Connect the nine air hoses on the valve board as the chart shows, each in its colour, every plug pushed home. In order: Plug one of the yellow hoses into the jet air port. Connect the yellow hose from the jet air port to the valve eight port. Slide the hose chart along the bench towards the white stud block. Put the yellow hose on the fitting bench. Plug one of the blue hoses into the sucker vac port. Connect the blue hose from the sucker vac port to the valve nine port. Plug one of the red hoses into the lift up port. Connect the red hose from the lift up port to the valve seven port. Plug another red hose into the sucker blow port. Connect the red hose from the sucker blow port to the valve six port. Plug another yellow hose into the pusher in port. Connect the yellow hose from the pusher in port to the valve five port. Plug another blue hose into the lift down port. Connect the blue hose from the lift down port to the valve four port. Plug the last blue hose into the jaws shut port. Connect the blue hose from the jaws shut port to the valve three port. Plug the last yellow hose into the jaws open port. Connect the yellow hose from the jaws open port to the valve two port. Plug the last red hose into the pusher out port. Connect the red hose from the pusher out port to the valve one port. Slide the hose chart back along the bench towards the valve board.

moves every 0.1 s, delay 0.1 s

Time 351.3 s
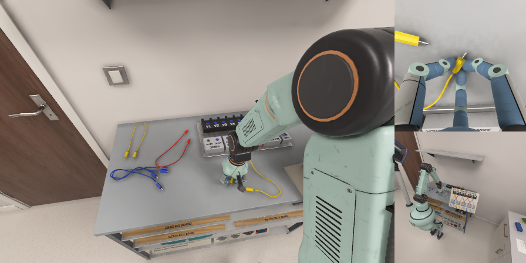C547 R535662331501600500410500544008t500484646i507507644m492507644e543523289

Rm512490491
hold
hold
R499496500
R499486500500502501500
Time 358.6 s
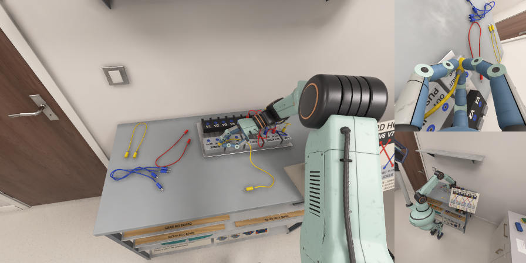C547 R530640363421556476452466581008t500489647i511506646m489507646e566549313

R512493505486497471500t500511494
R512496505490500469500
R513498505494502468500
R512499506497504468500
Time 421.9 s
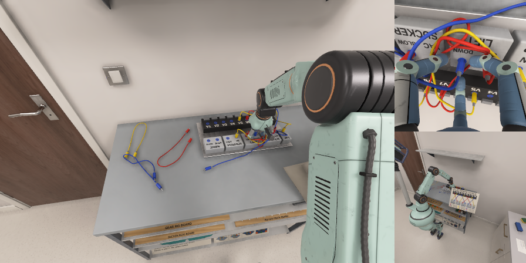C547 R571648384512596524405504530045t500468646i523514646m473516646e556534302

R499476499t500494500i513506500m500500501
R500469500498497499500t500503499i496497499m505497499
R500466500496493499500t500513498i482490496m513493496
R500470501492486499500t500519495i473485492m519489492
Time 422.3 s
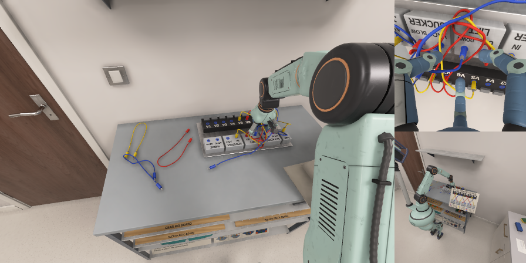C547 R571637384512597522404506527055t500463646i533518646m473516646e556530298

R501477501489479499500t500499501i501501501m499501501
R501481502488476500500t500494502i508505503m490505503
R500482502488475502500
R500483501489475504500t500498501
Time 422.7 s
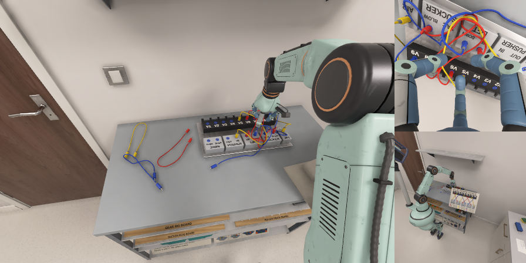C547 R571627384507599510400507495043t500468646i525515646m476514646e557530298

R501484500491476505500m497502501
R501491500495485503500
hold
hold
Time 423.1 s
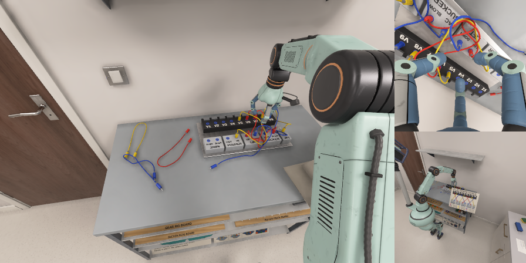C547 R571621384500600500405500468050t500467646i528516646m471516647e559533301

R481501487500509500500t500506500i496497500m505497500
R463502474500519500500t500502500i499499500m502499499
R454501468500524500500t500507498i492495498m509495497
R454502469499527500500t500505500i496498500m505497500
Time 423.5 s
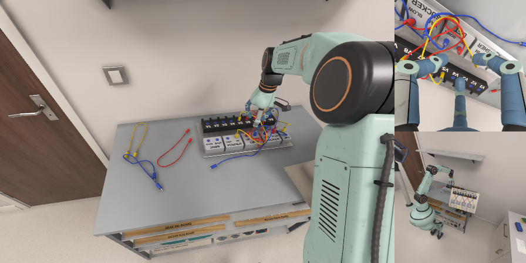C547 R560622377501600501401501485044t500470646i526515646m474515646e555529297

R456503470499528500500m503498501
R456503470500527501500i498499501m502499501
R455504468500527501500t500503501i497498501m503498501
R457507469500527501500t500503499i496498499m505497498
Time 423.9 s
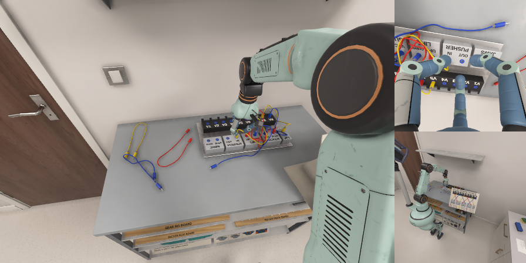C547 R541623364501600501403501526034t500475646i522512646m478512646e548522287

R460516472500527501500t500510496i488493495m512493495
R463526475499528501500t500504498i496498498m505498498
R471537481499527501500t500499501i501501501m498501501
R480546487500527501500
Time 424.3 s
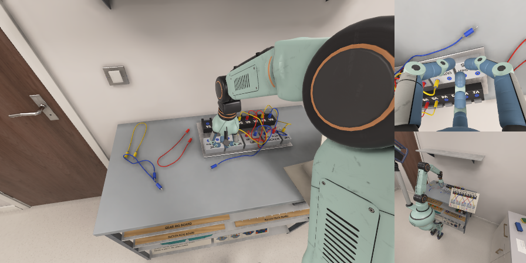C547 R524632352501600500422501562017t500482644i514508644m487508644e543519282

R488551492500527501500m495503502
R492549495500525502500i502501501
R496530497500515501500
R499510499
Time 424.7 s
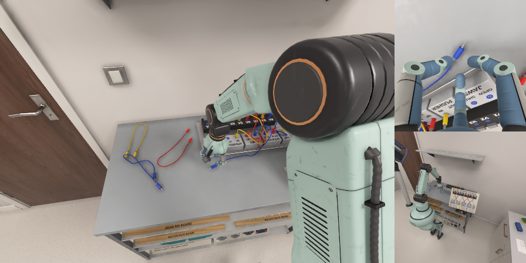C547 R519652348500600499450501587027t500478646i519511646m481511646e538526291

R500501499501501501500
R500500500
R500500501500500500500
hold
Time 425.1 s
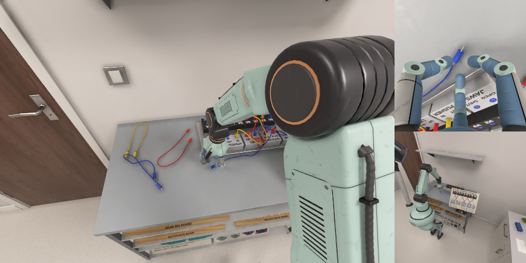C547 R519653349500600500452500588028t500478646i519511646m481511646e537527292

R500500500
R500501500
R501509500t500504499i495497498m504497499
R501518500500499500500t500501500i499499500m501499500
R500520500t500505498i494496497m506497497
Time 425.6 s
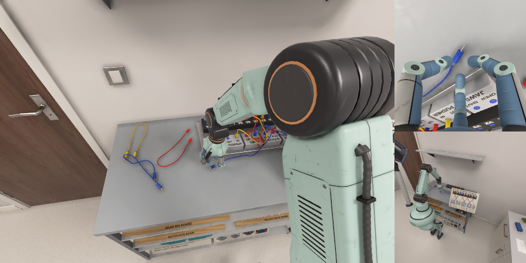C547 R519655349500600500452500588027t500479646i518511646m481511646e537527293

R500517501t500499501i502501501m499501501
R500511500i501501501m499501501
R500506500
hold
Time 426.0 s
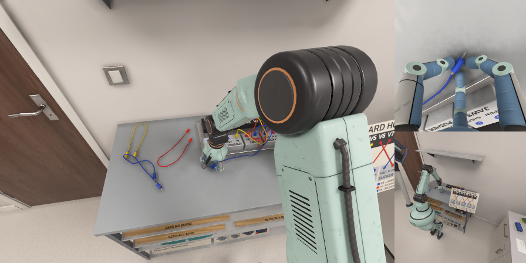C547 R519662349500600500451500587022t500481646i517510646m483510646e536531297

hold
Rt500504500i497498500m503498500
hold
Ri496498500m504498500
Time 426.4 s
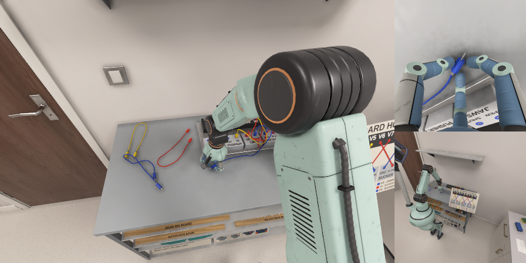C547 R519662349500600500451500587021t500482646i516510646m484510646e536531297

Rt500499500i496498500m501499500
Rt500503499i496497498m504497498
Rt500509496i489493494m512493494
Rt500516492i483490489m518490489
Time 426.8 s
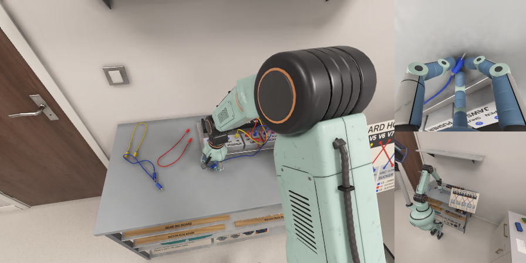C547 R519662349500600500451500587017t500483646i513508646m485508646e536531297

Rt500516492m517489489
Rt500517492i491492494m514488490
Rt500515493i494491495m507489495
Ri494490495
Rm506488495
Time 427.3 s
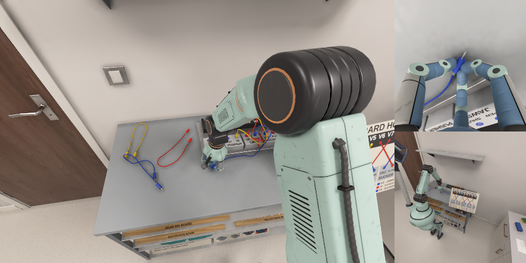C547 R519662349500600500451500587007t500485646i506506643m494507643e536531297

hold
R500499500t500516492i495489495m505487494
R500492500
R500479500501503500500t500515492i489491492m511491491
R501464501502509500500
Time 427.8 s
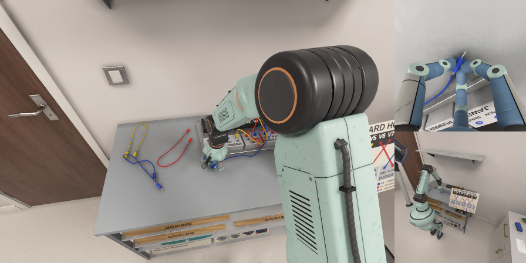C547 R519661349500600500451500587007t500484646i506506643m493507643e536530296

R503458505503514500500
R506458513503515501500
R509469524503515501500
R512486534503515500500m510490492
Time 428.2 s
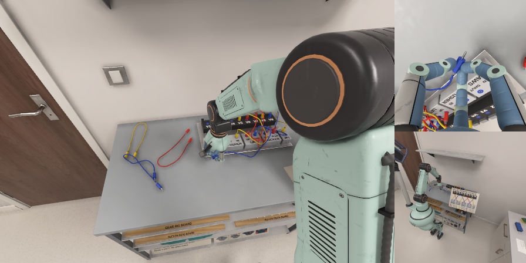C547 R520644352500600504467496594006t500485646i506506643m494507643e539523287

R511507536503515500500
R506526530504514501500
R502528519504511501500
R500516507
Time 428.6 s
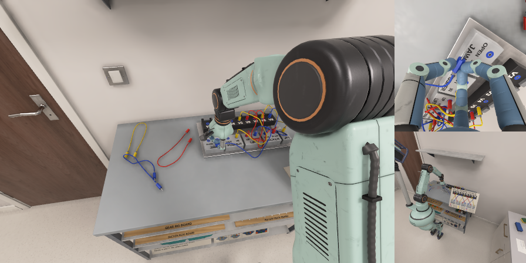C547 R524645365501600509488492599006t500485646i506506643m494507643e540528294

R500503501501501500500
R500500499
hold
hold
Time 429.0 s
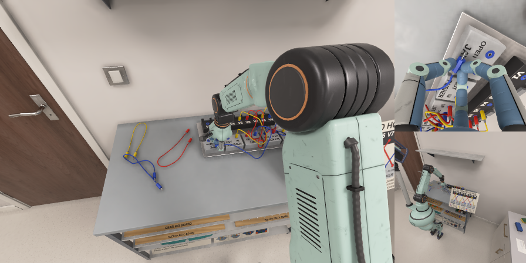C547 R524649367501599510493490599006t500485646i506506643m494507643e540530297

R499503501500499499500t500513493i491492493m508491493
R498504501t500507497i499496498m501496498
R498503501500499499500t500499500i507501502m493501502
R500501500501499501500t500496501i510503504m490502504
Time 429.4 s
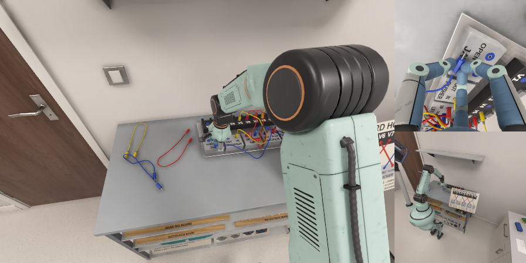C547 R524650368502599510492490599007t500484646i506507643m494507643e539531297

R501501499506498509500i512503504m489502504
R502501497512497517500t500497501i510503504m490502504
R503500497513496518500i505501501
R504501498511495515500t500499500i501500500
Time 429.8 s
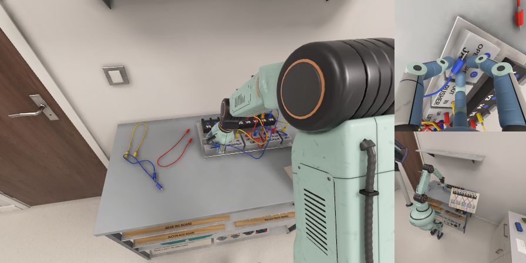C547 R524650367486597521491477597023t500480647i518510647m484510646e542528295

R504502499509495513500t500501500i498499499m496501501
R503502499508495513500
R503503499509494515500
R503503499511491518500i499500500m496500502
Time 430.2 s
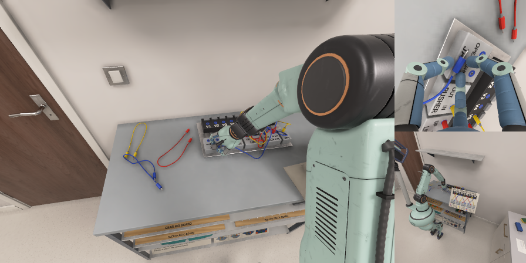C547 R524650367465588532490463592023t500481647i517509647m484510646e548526293

R503503499512489520500
R502504500514487522500m496499502
R502505500515485523500
R502506499516482523500
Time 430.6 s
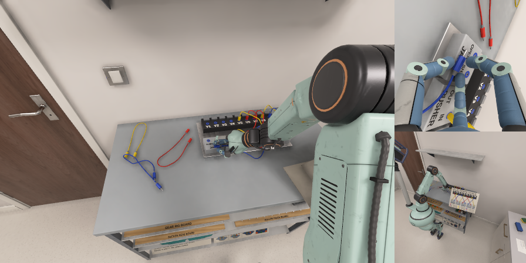C547 R525650366436567538490443582023t500481647i516509647m482510647e556531299

R501507499516480522500
R499508498515479521500m500500501
R498508498514480520500
R496506498509487513500m503499501
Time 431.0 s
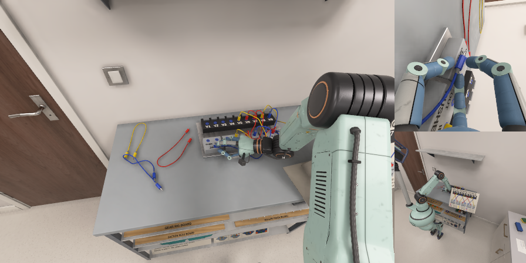C547 R527651366411536529490423563025t500481647i516509647m479511647e568547311

R494504498
Rm503497500
Rm502497500
Rm502497499
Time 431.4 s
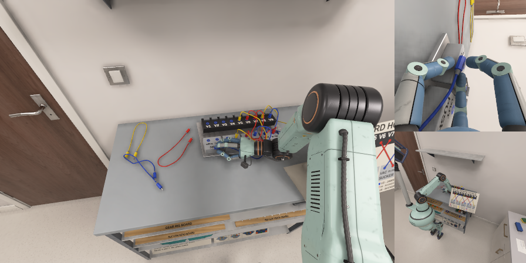C547 R526652365407527524491419558023t500481647i516509647m483511648e571555316

R500500500500499500500m501496499
hold
Rm500497499
Rm500497499
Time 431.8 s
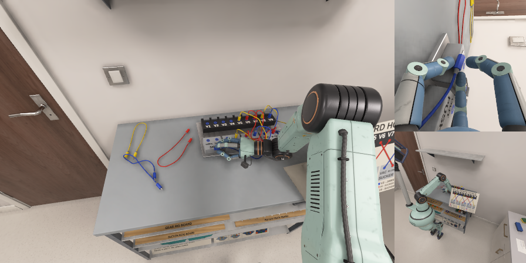C547 R526652365407527523491419558022t500481647i516509647m484510647e571556316

Rt500506500i495497500m506495499
R498501498m505496500
R496501496t500506500
R497500497t500506500i495497500m504496500
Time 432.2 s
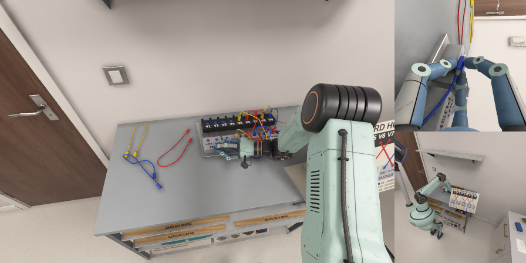C547 R525652364407527523491419558013t500486647i513507647m489508647e571556316

Rt500502499i498499499m501498499
Rt500506497i493496496m507495496
Rt500509495i489493493m511492493
Ri490494494m510493494
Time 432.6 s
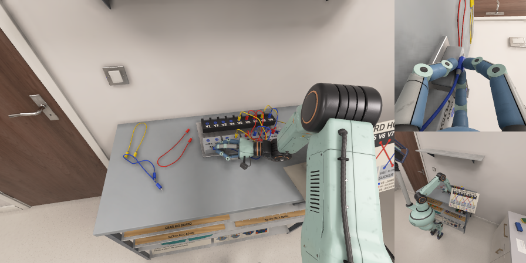C547 R525652364407527523491419558010t500487647i511507647m490507647e571555316

Rt500508496
hold
hold
R500479498496493495500
R501457497492485490500
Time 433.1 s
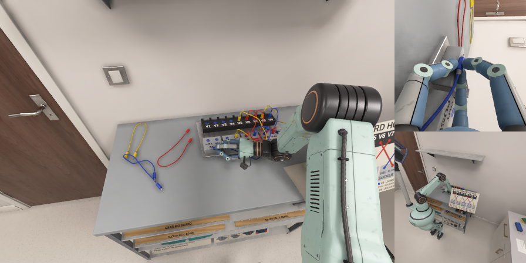C547 R525652364407527523491419558009t500488647i511506646m491507647e571555316

R507448497491480485500
R515454499491479481500t500510495i489494494m510493494
R529467504493481477500t500511494i488493493m512492492
R541481509495483475500i488492493m512491492
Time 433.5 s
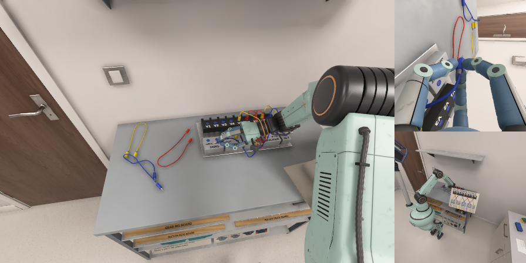C547 R528634362412547495460431561008t500488647i511506646m491507646e567541307

R546489516497486473500
R543492522500488472500
R537494528503490471500
R530495534507492471500
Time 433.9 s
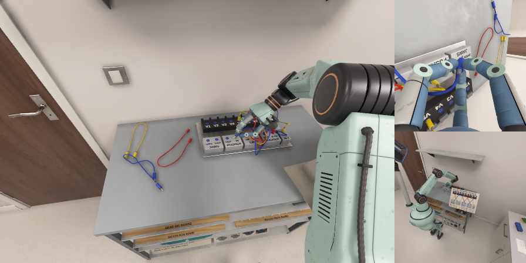C547 R547628368439576476426456551008t500488647i510506646m491506646e566541307

R514498541510495471500
R499501546513496472500
R486503547517498473500
R479505545520499475500
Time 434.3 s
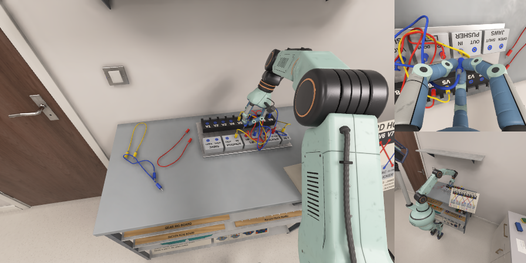C547 R555628385478596483409486540008t500488647i510506646m491506646e559545311

R478509543523499476500
R479517540524500479500i487493492m513492492
R483529531518500487500
R488537521511499493500
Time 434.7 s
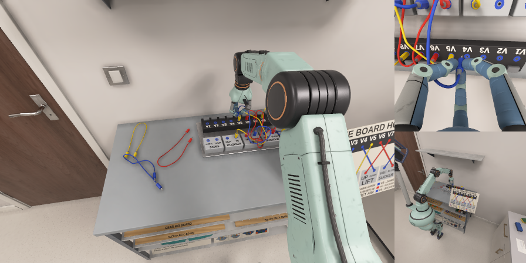C547 R548633404512598513408506538008t500488646i510506646m491506646e547546312

R495527511
R498510503502500499500
Rt500509496i489494494m511492494
Rt500508496i491495495m509494495
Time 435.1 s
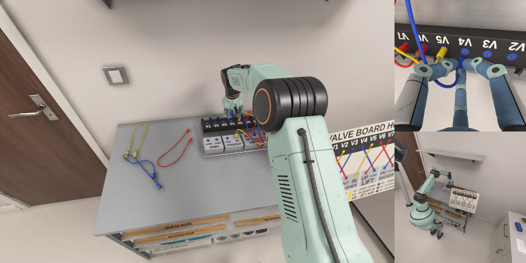C547 R545643409518596522408508538008t500488646i510506646m491507646e543551315

hold
hold
R501501501497500502500
R501502501494500504500
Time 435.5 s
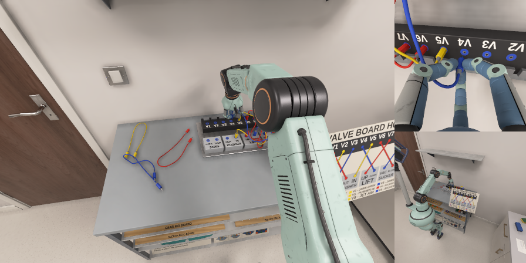C547 R545643409518596523408508538008t500487647i510506646m491507646e543551315

R501503501493501504500
R500503501494501504500
R500503500496500503500
R500503500
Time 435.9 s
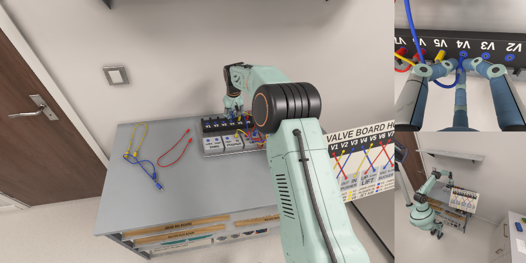C547 R545644410513598514408506538008t500488647i510506646m491507646e545556318

R500503500
R500504501
R500504500
R500504500
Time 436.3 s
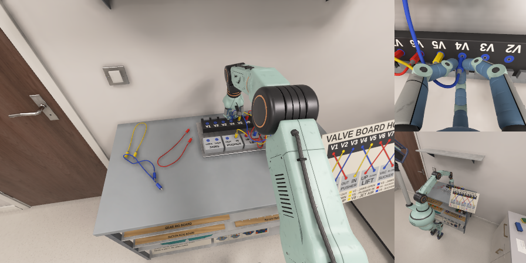C547 R545645410511599512407506538008t500488647i510506646m491507646e545558319

hold
Rt500510495i489493494m511492493
Rt500511495i488493493m512492492
Ri487492493m513491492
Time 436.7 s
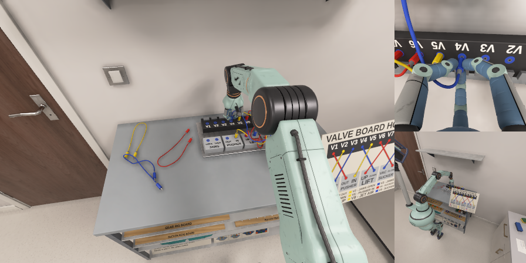C547 R545646410511599513408506538008t500488646i510506646m491506646e545558319

Rt500514493i484491490m516490490
Rt500521488i476486483m524485482
R500503500t500523486i474485480m526484479
R500505500i474484479
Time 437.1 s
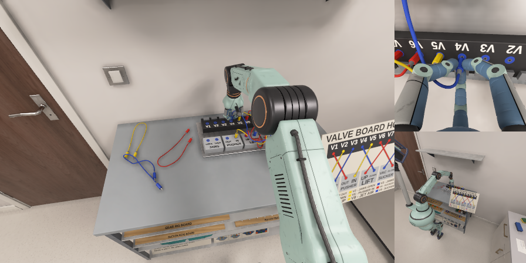C547 R545646410511599512408506538007t500488646i510506646m491506646e545558319

R500508500m526484479
R500511500
R500512501
R500513500
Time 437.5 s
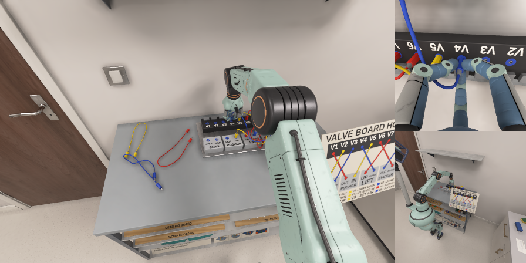C547 R545647410511599513408506538006t500488646i509506645m492506646e545559320

R500514500
R500513500
hold
R500506500
R500502500
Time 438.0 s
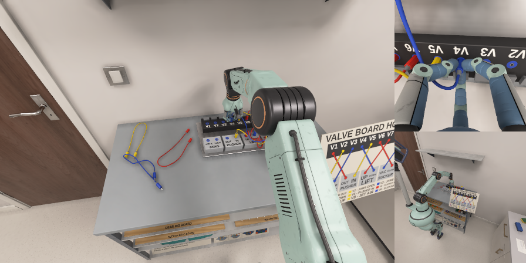C547 R545649410511598513408506538006t500488646i509506645m491506645e545559320

R500502500
hold
R500502500
hold
Ri475485480
Rt500513491i484490488m516489487
R500501500t500494498i503502498m496501498
Rt500481500i517510501m482509501
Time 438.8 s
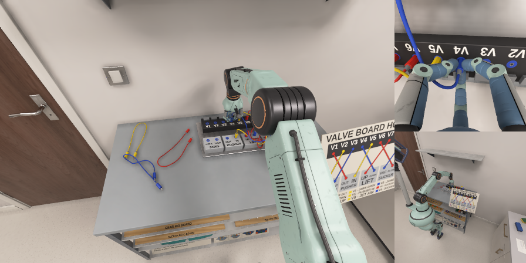C547 R545649410511599513408506538006t500488646i509506645m491506646e545559320

R501499500t500479501i520512502m479511502
R501494500t500481502i519511503m481511502
R500489500t500488501i509505501m491505501
R500482500t500493500i502501500m498501500
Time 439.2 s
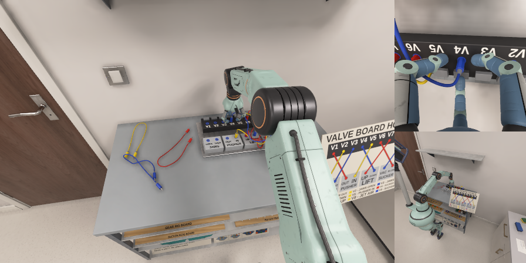C547 R545648410511599512408506538046t500468646i526516646m473515647e545559319

R500475500500499500500
R500469498498493500500t500499500
R500467498496486500500t500501500
R501473498494478500500t500504500
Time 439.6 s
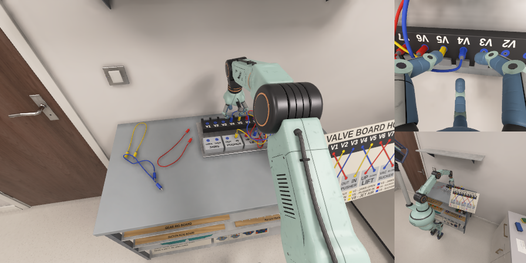C547 R545638409511599512406506533054t500461646i529517646m471517647e545555317

R501480499493471500500t500505500
R501483499493467501500
R500484499493466503500
R500485499494467503500
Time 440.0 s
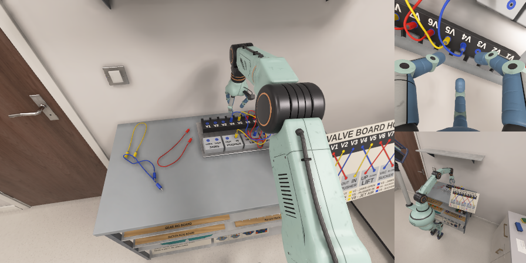C547 R546627409506600506400507493051t500466646i529517646m471516647e547556318

R501486499495469503500
R501491499497480503500
hold
hold
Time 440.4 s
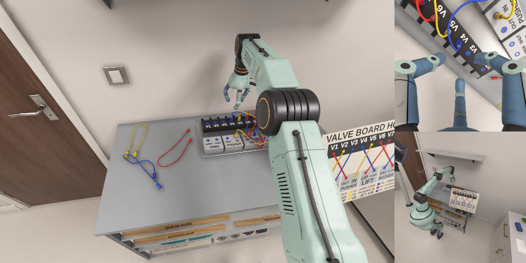C547 R545622408500600500412500453051t500467646i529517646m471516647e549561321

hold
R484503485500499499500t500511500i490494500m510495500
R468506469t500504499i495497499m505497499
R461506461500498499500t500503500i497498500m503498500
